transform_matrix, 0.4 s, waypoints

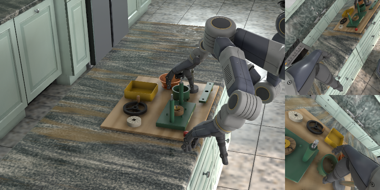R 492 -384 949, -1 0 -100, 98 -18 -1, 92, tips 15 -7 124, 24 100 125, 6 100 126, -10 41 65, -22 40 58. L 369 290 1084, 0 0 -100, -82 57 0, 96, tips 15 12 123, 21 -105 124, 4 -106 125, -13 -107 122, -28 -104 102. Base. Camera 384 1392 1865, 14 -87 -47, -99 -14 -3
right matrix: 0.178 0.984 -0.008 0.492 0.984 -0.178 0.003 -0.384 0.002 -0.008 -1.000 0.949; gripper: 0.092; thumb: 0.015 -0.007 0.124; index: 0.024 0.100 0.125; middle: 0.006 0.100 0.126; ring: -0.010 0.041 0.065; little: -0.022 0.040 0.058
left matrix: -0.574 -0.819 -0.002 0.369 -0.819 0.573 0.005 0.290 -0.003 0.004 -1.000 1.084; gripper: 0.096; thumb: 0.015 0.012 0.123; index: 0.021 -0.105 0.124; middle: 0.004 -0.106 0.125; ring: -0.013 -0.107 0.122; little: -0.028 -0.104 0.102
base: 0.000 0.000 0.000

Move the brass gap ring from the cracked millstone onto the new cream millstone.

right matrix: 0.178 0.984 -0.009 0.492 0.984 -0.178 0.003 -0.385 0.002 -0.009 -1.000 0.964; ring: -0.010 0.040 0.066; little: -0.021 0.039 0.060
left matrix: -0.574 -0.819 -0.001 0.369 -0.819 0.574 0.004 0.290 -0.003 0.003 -1.000 1.084; index: 0.021 -0.106 0.124
